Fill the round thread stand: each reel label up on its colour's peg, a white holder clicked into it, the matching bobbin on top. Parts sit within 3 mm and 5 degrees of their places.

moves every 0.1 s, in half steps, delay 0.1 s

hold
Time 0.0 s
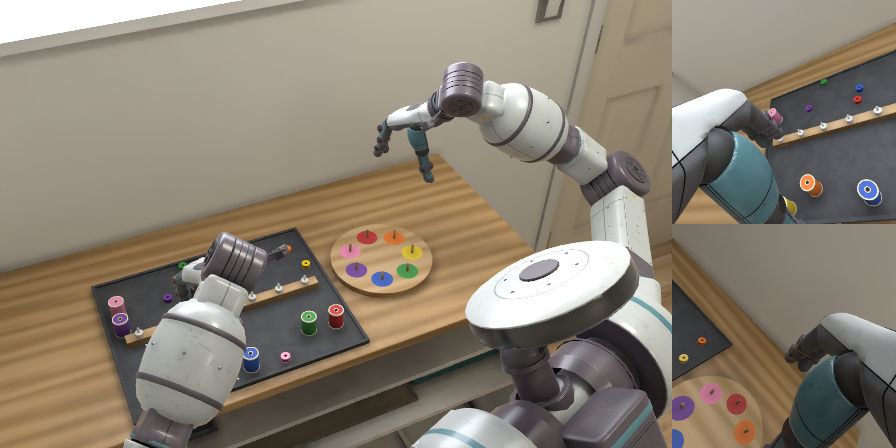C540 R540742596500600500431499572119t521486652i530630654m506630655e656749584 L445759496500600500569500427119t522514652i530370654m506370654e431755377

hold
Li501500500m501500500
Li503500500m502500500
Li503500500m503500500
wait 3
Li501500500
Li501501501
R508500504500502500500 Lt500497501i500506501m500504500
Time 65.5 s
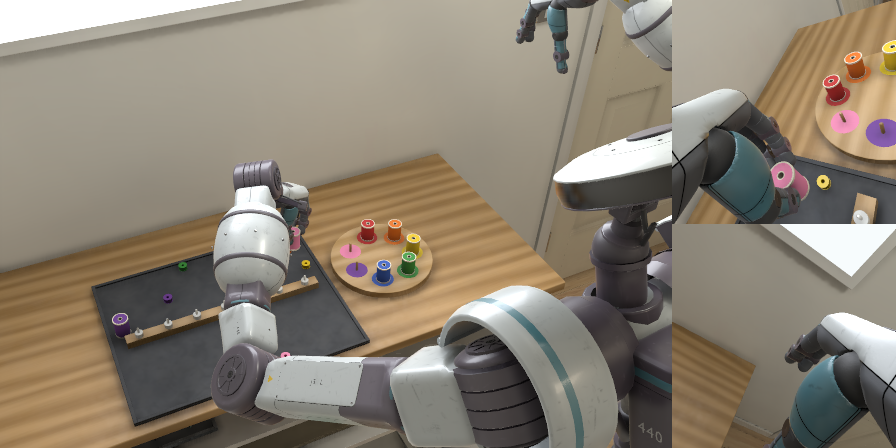C540 R610682612500600501465499593119t521486652i530630654m506630655e707693552 L483783586500600500463500407024t522464653i533420655m508420654e469755453

L606498542t501480494m500509497
L604504540500504500500
L596514536
L582524532
L554532520502502500500
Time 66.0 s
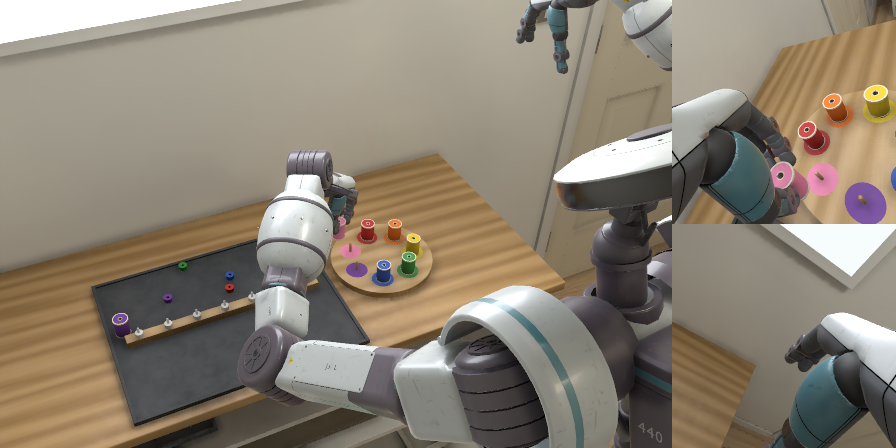C540 R610682613500600501465499594119t521486652i530630654m506630655e708693552 L508785595500600500462500408024t521464652i533420655m508419654e479757464

L526536510502504500500
L506524502
Lt502481495i499511497
hold
hold
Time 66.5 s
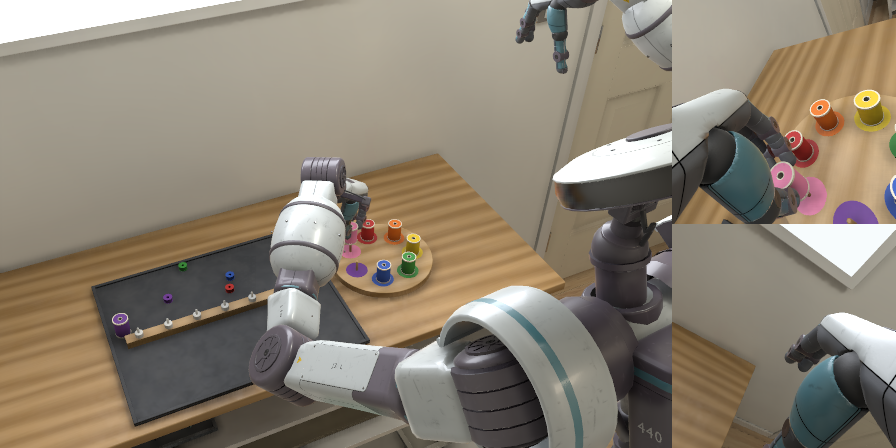C540 R610682612500600501465499593119t521486652i530630654m506630655e707693552 L512790597500600500460500408024t521464653i534420655m508420654e481759465

L500504500500500498500t502482495i498510497m500508497
L500506500
L500512498t502483495
L500514498
L500520500
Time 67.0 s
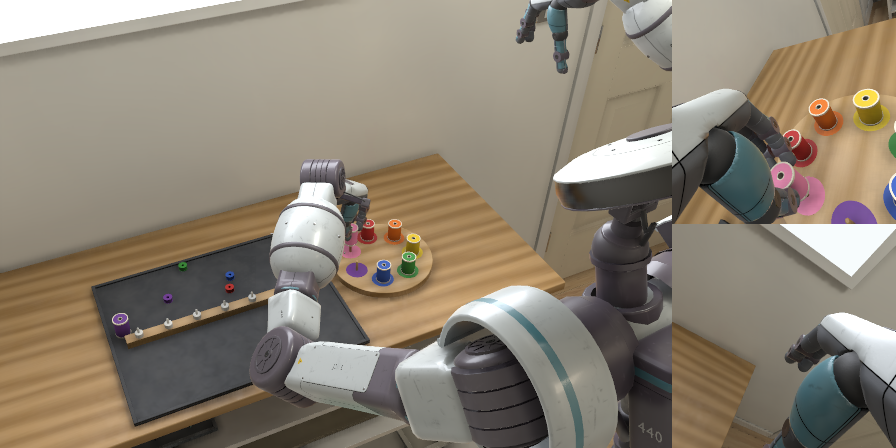C540 R610682612500600501465499593119t521486652i530630654m506630655e708693552 L512792597501600500460501408024t521464653i533420655m508420654e482760464

L500522500
L502526500
L500526500
L500520500
L498512500
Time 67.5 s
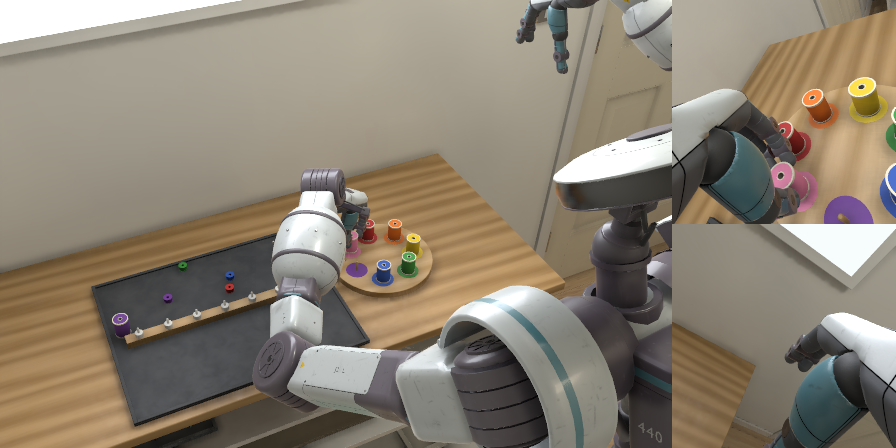C540 R610682612500600501465499593119t521486652i530630654m506630655e708693552 L512798597501600500460501408024t521464653i533420655m508420654e483762463

L500506500
hold
hold
hold
Lt501491498i499505499m500504499
Lt501500500i500501500m500501500
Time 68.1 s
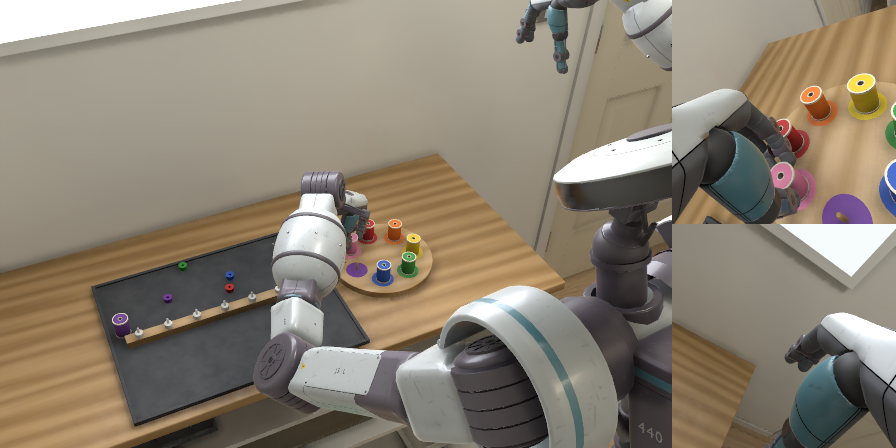C540 R610682612500600501465499593119t521486652i530630654m506630655e708693552 L512799597501600500460501408024t521464653i533420655m508419654e483762463

Lt500501500i500499500m500499500
hold
Lt500500499i500499500m500499500
Li500499500m500499500
Lt500504500i500495500m500495500
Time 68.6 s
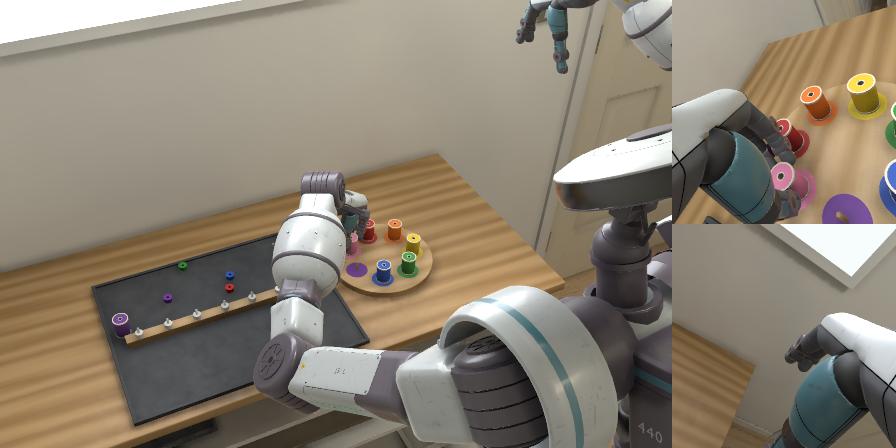C540 R610682612500600501465499593119t521486652i530630654m506630655e708693552 L512799597501600500460501408028t521467652i534418655m508418654e483762463

hold
hold
hold
L500488500
L500466500500498500500m501500500
L484448492500496500500
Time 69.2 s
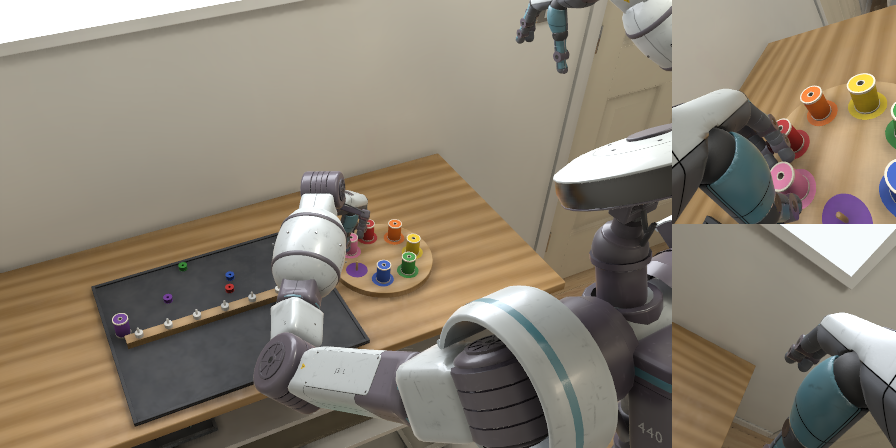C540 R610682612500600501465499593119t521486652i530630654m506630655e708693552 L512797597501600500460501408036t521470653i534413655m508413654e483762463

L458440478500496500500
L428454464t501504500i500497500m500497500
L408474454498498500500t501505500i500496500m500496500e448484454
L396494448498496500500i500496500m500496500e448488444
L394500446e452492440
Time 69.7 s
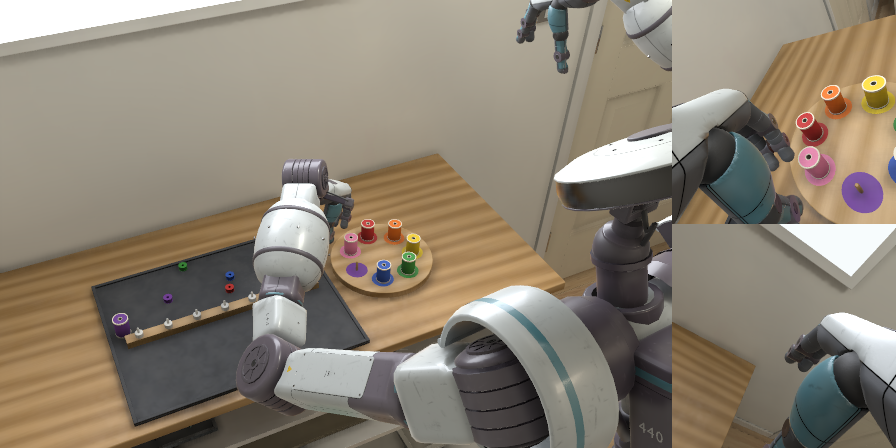C540 R610682612500600501465499593119t521486652i530630654m506630655e708693552 L497787589500600500463500407044t521474653i534410655m509410654e472758455

L396502446500496498500e458492442
L396504446
L394502446500496500500
L394502446
L394502448498496500500
